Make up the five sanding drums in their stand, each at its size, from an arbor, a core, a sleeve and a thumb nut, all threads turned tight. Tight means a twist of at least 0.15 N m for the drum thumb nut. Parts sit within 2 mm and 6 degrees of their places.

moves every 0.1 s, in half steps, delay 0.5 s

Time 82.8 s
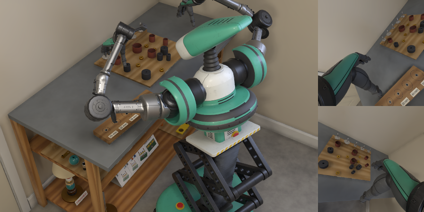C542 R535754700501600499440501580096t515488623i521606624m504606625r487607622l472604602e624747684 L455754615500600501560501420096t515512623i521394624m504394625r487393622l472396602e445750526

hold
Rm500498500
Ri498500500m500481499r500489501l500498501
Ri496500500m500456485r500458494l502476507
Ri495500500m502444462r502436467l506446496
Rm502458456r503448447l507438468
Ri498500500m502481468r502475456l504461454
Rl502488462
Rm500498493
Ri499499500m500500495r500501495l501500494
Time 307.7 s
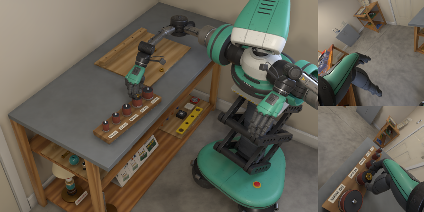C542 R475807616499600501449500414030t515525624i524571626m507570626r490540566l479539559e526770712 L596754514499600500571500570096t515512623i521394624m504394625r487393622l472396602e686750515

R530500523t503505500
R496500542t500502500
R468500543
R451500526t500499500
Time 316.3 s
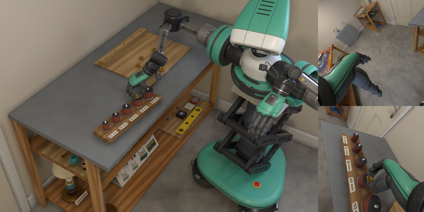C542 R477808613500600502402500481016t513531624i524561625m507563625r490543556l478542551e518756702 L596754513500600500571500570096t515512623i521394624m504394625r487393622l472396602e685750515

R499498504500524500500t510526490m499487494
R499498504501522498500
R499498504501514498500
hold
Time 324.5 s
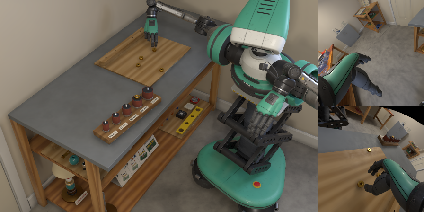C542 R493813738499600501505501400036t515521624i524573625m507572626r490540566l478539559e562779729 L596754514499600500571501570096t515512623i521394624m504394625r487393622l472396602e685750515

hold
hold
R499518502
R499534502498500499500
R499542502
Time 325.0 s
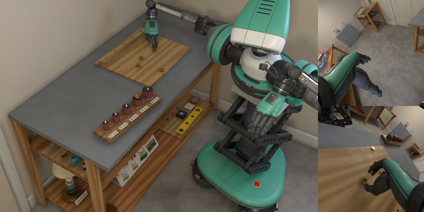C542 R493816740499600502508502400036t515521624i524573625m507572626r490540566l478539559e562779729 L596754514499600500571500570096t515512623i521394624m504394625r487393622l472396602e685750515

R499536502
R500522500
hold
Rm500501500
hold
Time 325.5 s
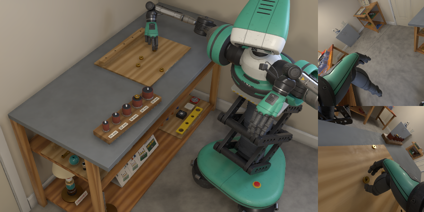C542 R493821740500600501508501400036t515521624i524573625m507572626r490540566l478539559e561780729 L596754514499600500571500570096t515512623i521394624m504394625r487393622l472396602e685750515

Rt500503500i500498500m500497500
Rt500505500i500496500m500495500
Ri500496500
Rt500505500i500496500m500495500
Rt500505500i500496500m500495500
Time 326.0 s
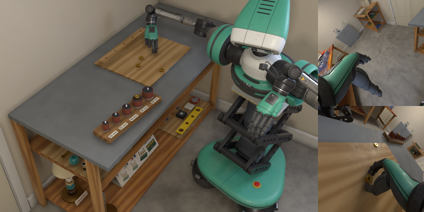C542 R493825740500600501508501400036t515521624i524573625m507572625r490540566l478539559e561782729 L596754514499600500571500570096t515512623i521394624m504394625r487393622l472396602e685750515

Ri500496500m500495500
Rt500505500i500496500m500495500
Rt500505500i500496500m500499500
Rt500501499i500496500
Rt500503499i499500500m500498499
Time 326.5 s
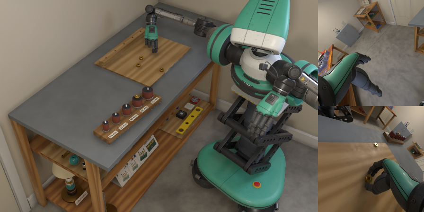C542 R493825740500600501508501400027t515525624i524568625m507567625r490540566l478539559e561782729 L596754514499600500571500570096t515512623i521394624m504394625r487393622l472396602e685750515

Rt500508498i499498499m500495498r500500499
Rt501514497i499496499m499493498r500500497l501500498
Rt501517495i499493498m499492497
Rr500500497l501500497
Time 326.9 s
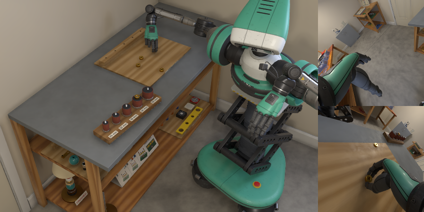C542 R493824740500600501508501400020t515528625i524564625m507563626r490540566l478539559e561782729 L596754514499600500571500570096t515512623i521394624m504394625r487393622l472396602e685750515

R501496498500498500500r500500497
R502478491500496500500l500500498
R498460479500492500500t500514496r500500497l500500498
R497458450500484500500
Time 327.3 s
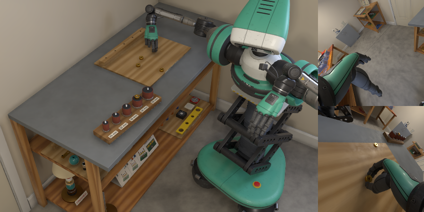C542 R493824740500600501508501400019t515529625i523564625m507562625r490540565l479539559e561782729 L596754514499600500571500570096t515512623i521394624m504394625r487393622l472396602e685750515

R496468425500478500500i499493498r500501497l500501498
R497478410500472500500e503502500
R497482410500472500500r500501498l500501498
R498486426498476499500
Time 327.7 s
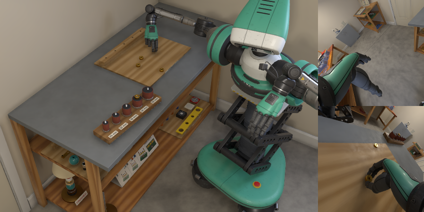C542 R493823739500600501509501400017t516530624i523563625m506562625r490540561l479540556e561782729 L596754514500600500571500570096t515512623i521394624m504394625r487393622l472396602e685750515

R498488446498484499500r499501498l500501498
R499494472498492499500
hold
Rr500502499
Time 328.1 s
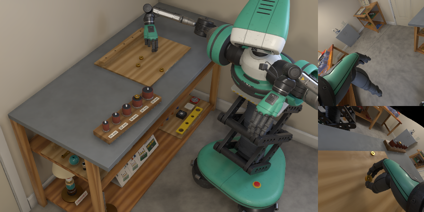C542 R492816726499600502523502403017t516530624i523563625m506562625r490541558l479540553e562782729 L596754514500600500571500570096t515512623i521394624m504394625r487393622l472396602e685750515

R502500501499500502500
hold
R500498500
hold
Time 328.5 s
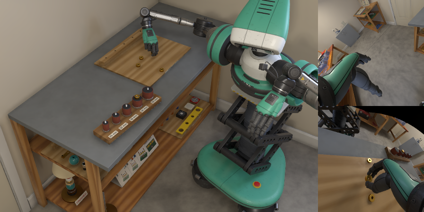C542 R492814714500600502535502406017t516530624i523563625m506562625r490541556l478542551e560782728 L596754514500600500571500570096t515512623i521394624m504394625r487393622l472396602e685750515

hold
R499494474500490500500
R497490443500482500500
R496484415500474500500t499514496
